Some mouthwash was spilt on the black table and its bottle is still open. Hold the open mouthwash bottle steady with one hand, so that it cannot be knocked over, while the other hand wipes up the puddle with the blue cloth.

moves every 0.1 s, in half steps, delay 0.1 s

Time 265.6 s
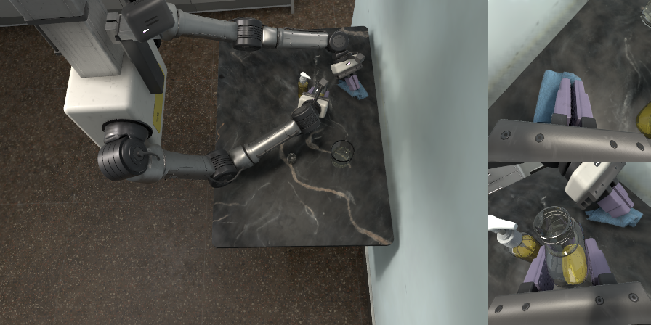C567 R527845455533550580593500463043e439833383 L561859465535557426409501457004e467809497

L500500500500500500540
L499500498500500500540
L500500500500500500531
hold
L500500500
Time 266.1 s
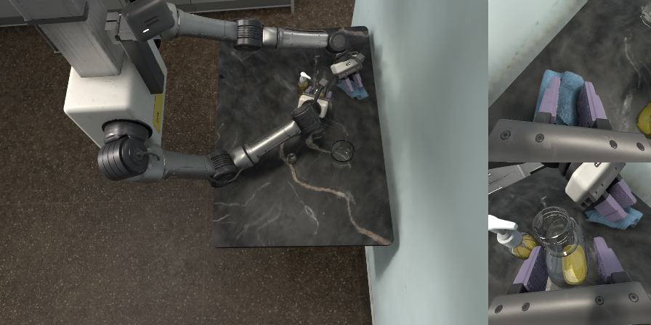C567 R527845455533550580593500463068e439833383 L561859466535557426409501458036e467809497

hold
hold
hold
hold
R498496494 L500494500
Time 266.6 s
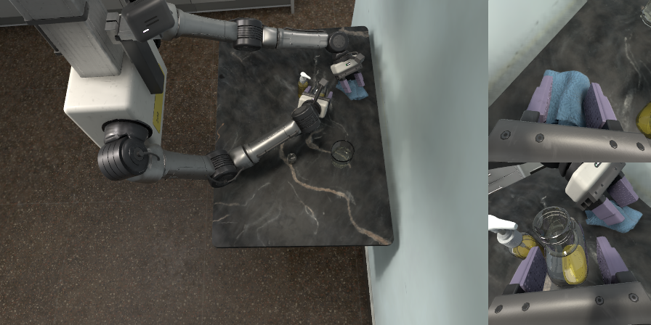C567 R527845455533550580593500463068e439833383 L561859465535557426409501458045e467809497

R493490485 L498486501
R489484474 L495472504
R484478465 L494458506
R483472455 L494444513
R480468445500500500522 L492432520500498500515
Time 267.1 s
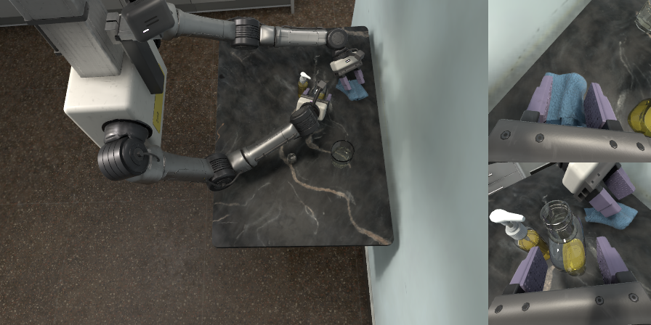C567 R525842450533550580593500462068e438835380 L561854466535557426409501457045e464812500

R478464440 L488428527
R476464440 L483430533
R476466447 L483440533
R481470456 L487448530
R486478464 L490462522
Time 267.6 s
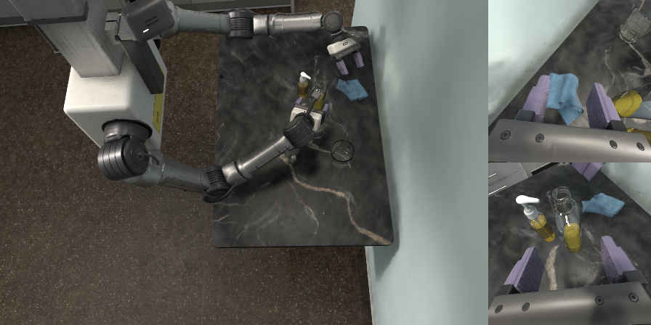C567 R520833436533550580593500462083e433839371 L557837473536557426410501456056e459813511

R490484476 L492472515
R495490485 L495484510
R498496492 L497492505
hold
hold
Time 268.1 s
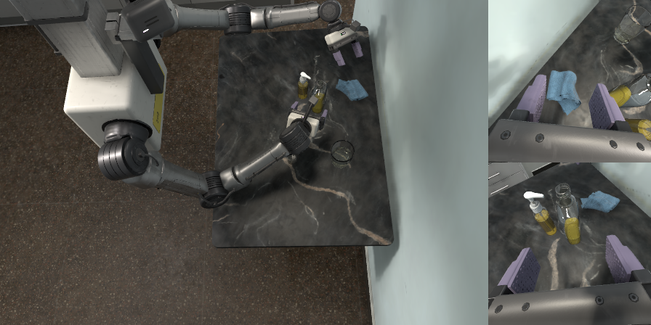C567 R517829430533550580593500462090e432840367 L556830477536557426410501457060e458812515

hold
hold
hold
hold
hold
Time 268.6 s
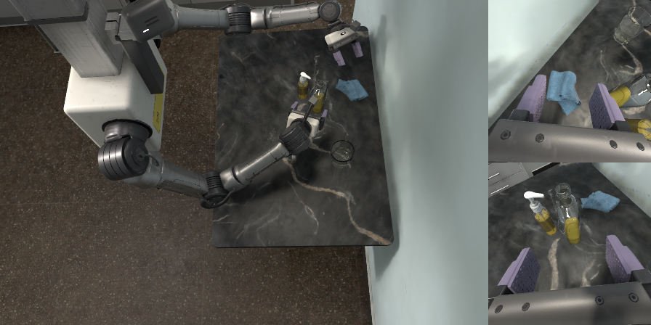C567 R517829430533550580593500462090e432840367 L556830477536557426410501457060e458812515

hold
hold
hold
hold
hold
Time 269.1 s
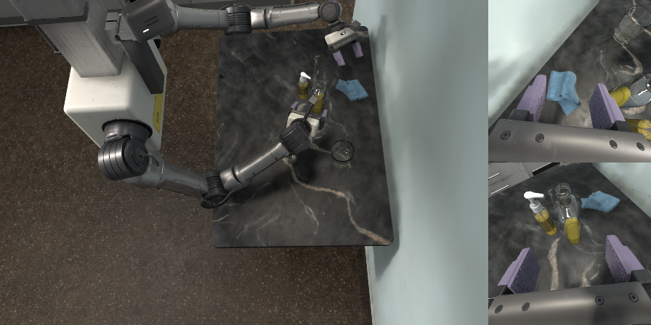C567 R517829430533550580593500462090e432840367 L556830477536557426410501457060e458812515

hold
hold
hold
hold
hold
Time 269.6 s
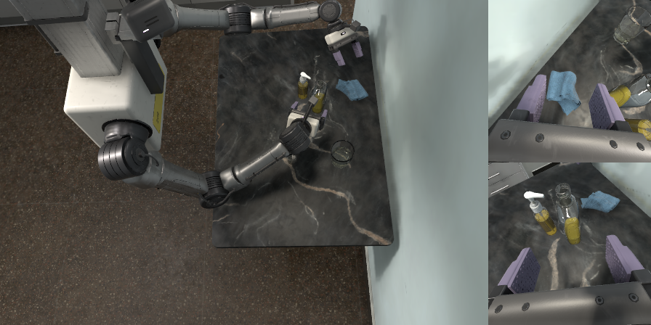C567 R517829430533550580593500462090e432840367 L556830477536557426410501457060e458812515

done
